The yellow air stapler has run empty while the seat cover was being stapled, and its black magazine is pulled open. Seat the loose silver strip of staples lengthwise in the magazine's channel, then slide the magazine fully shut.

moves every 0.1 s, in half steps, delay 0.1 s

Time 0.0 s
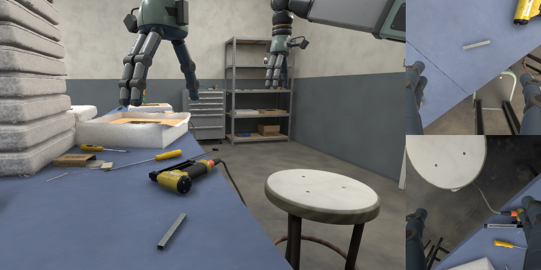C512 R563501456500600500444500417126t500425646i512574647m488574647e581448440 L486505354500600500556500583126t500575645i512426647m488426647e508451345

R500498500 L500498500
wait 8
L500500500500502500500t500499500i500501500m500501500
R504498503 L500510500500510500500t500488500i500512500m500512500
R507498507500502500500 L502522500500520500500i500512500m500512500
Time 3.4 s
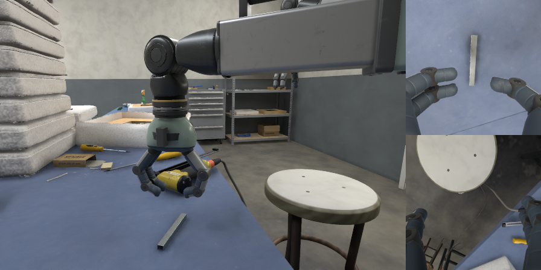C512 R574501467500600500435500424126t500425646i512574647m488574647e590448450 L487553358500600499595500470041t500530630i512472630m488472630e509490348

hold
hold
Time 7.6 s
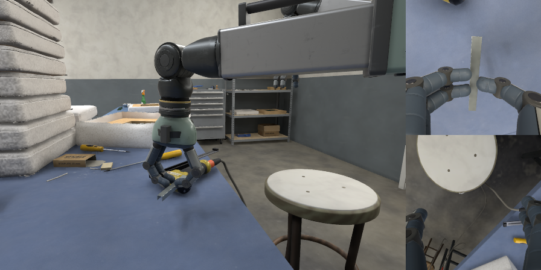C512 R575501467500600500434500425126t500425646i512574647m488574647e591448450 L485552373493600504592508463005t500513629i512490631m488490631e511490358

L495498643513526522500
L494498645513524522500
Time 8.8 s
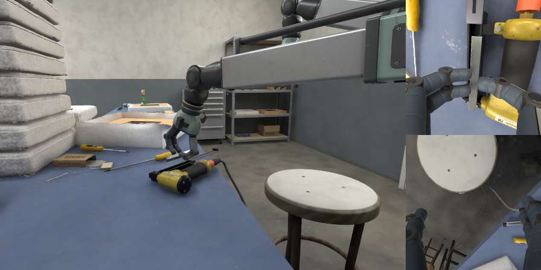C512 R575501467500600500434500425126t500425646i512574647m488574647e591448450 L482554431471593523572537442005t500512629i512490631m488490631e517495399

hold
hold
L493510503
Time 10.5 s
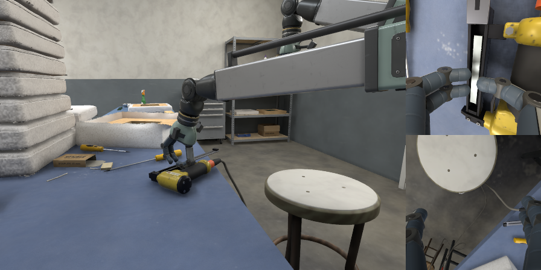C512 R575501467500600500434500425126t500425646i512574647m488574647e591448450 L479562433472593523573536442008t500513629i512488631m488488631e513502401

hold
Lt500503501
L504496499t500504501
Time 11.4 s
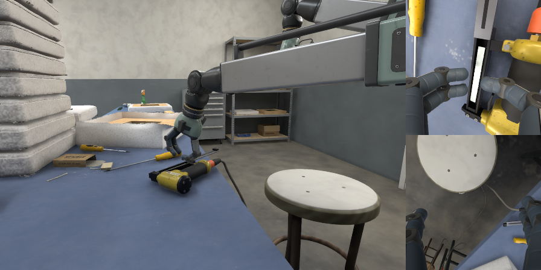C512 R575501467500600500434500425126t500425646i512574647m488574647e591448450 L483556436471592525578538451014t500517630i512486631m488486631e517498402

L532492543532434487500
L533494547534430487500
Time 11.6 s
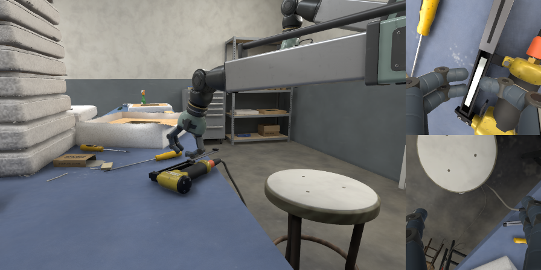C512 R575501467500600500434500425126t500425646i512574647m488574647e591448450 L485555439469591527586538468013t500516630i512486631m488486631e519497404

L535496552536430487500
L535496552534428487500
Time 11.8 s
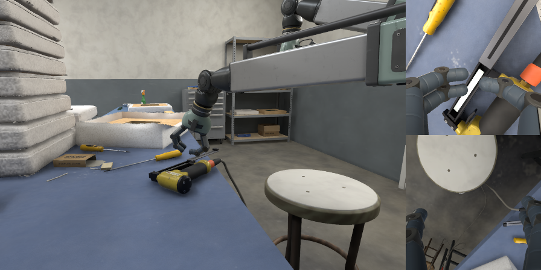C512 R575501467500600500434500425126t500425646i512574647m488574647e591448450 L488555444467590529592537489013t500516630i512486631m488486631e523497406

L536496554534428487500
L536496554534428487500
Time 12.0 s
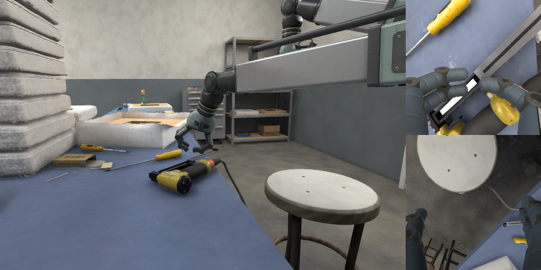C512 R575501467500600500434500425126t500425646i512574647m488574647e591448450 L490554448464588531593534511013t500516630i512486631m488486631e527498409

L536498554536428487500
L537498552536428487500
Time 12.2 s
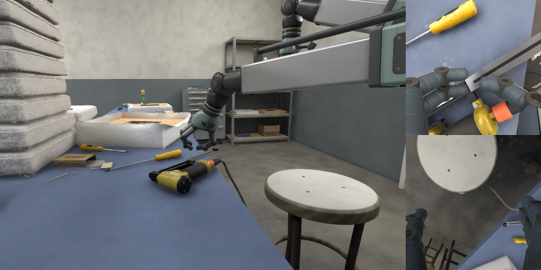C512 R575501467500600500434500425126t500425646i512574647m488574647e591448450 L493554452461586532590529533013t500516630i512486631m488486631e531499412

L535496550534432487500
L531496547530438488500
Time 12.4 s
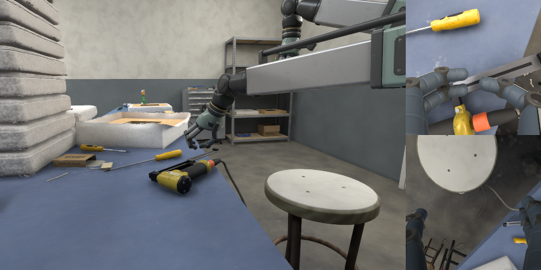C512 R575501467500600500434500425126t500425646i512574647m488574647e591448450 L496554457458585532582521553013t500516630i512486631m488486631e535500415

L526496540526446490500
L522496532521456493500
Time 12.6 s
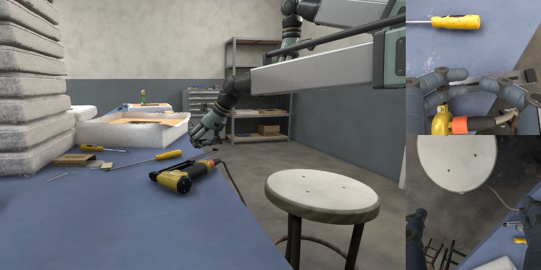C512 R575501467500600500434500425126t500425646i512574647m488574647e591448450 L498554461455583532573514567013t500516630i512486631m488486631e538500419

L513496518515472496500
L509498509509486497500
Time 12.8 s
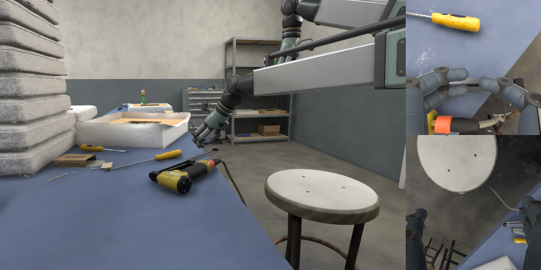C512 R575501467500600500434500425126t500425646i512574647m488574647e591448450 L500554463453583531564508576013t500516630i512486631m488486631e541500422

hold
L500498500
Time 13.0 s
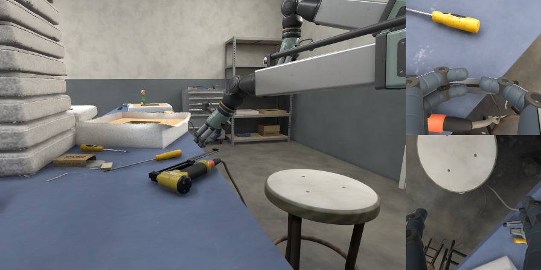C512 R575501467500600500434500425126t500425646i512574647m488574647e591448450 L501554464452582531561506579013t500516630i512486631m488486631e543501424

hold
hold
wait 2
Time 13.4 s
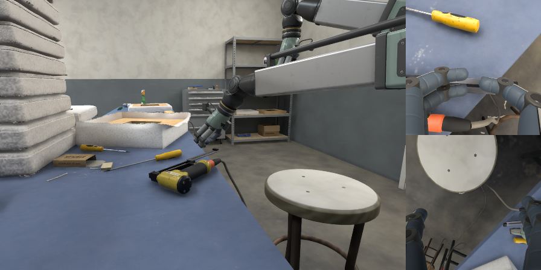C512 R575501467500600500434500425126t500425646i512574647m488574647e591448450 L501554464452582531561506579013t500516630i512486631m488486631e542501424

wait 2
Lt500503502i500496502m500496502
L500498498t500523511i500477512m500477512
Lt500556511i500444513m500444513
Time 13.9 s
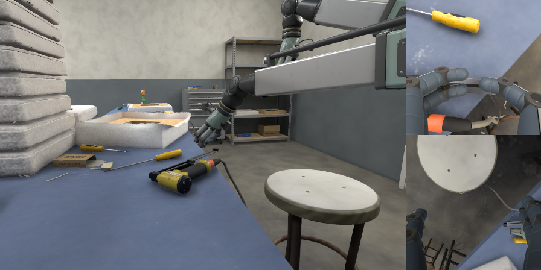C512 R575501467500600500434500425126t500425646i512574647m488574647e591448450 L501554464452582531561506579014t500516630i512485631m488485631e542501424

Lt500574496i500426499m500426499
Lt500562484i500439487m500439487
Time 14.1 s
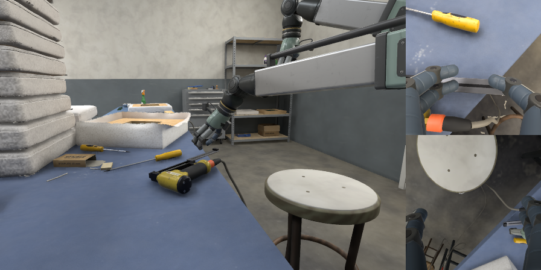C512 R575501467500600500434500425126t500425646i512574647m488574647e591448450 L501554464452582531561506579060t500539641i512462644m488462644e542501423

hold
Lt500514490i500484489m500483489
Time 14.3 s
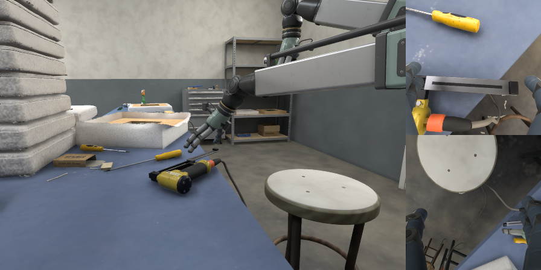C512 R575501467500600500434500425126t500425646i512574647m488574647e591448450 L501554464452582531561506579126t500588635i512414639m488414639e542501423

Lt500505497
Lm500496497
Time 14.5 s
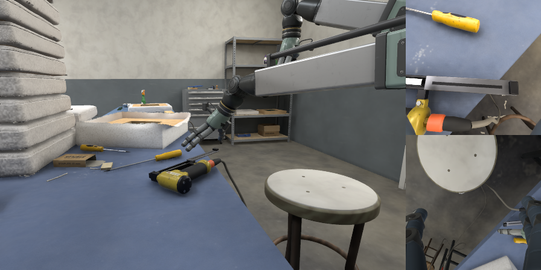C512 R575501467500600500434500425126t500425646i512574647m488574647e591448450 L501554464452582531561506579126t500600627i512402631m488402631e542501423

L498508498498500502500
L499524496497500506500i500497498
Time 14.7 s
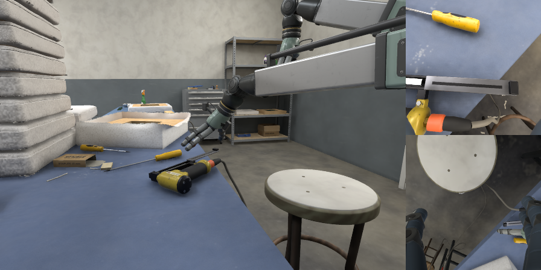C512 R575501467500600500434500425126t500425646i512574647m488574647e591448450 L501554464452582531561506579126t500602626i512401631m488398629e542501423

L494540487495500507500
L484546473493500505500
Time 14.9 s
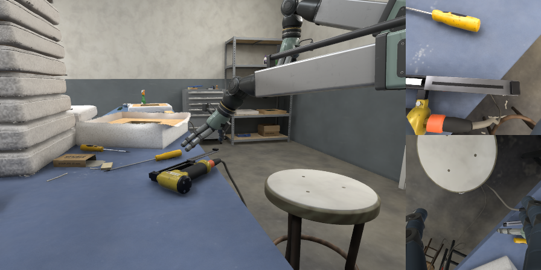C512 R575501467500600500434500425126t500425646i512574647m488574647e591448450 L500555464452582530561507579126t500602626i512400630m488398629e543502424

L468540455490500500500
L451526436489500494500
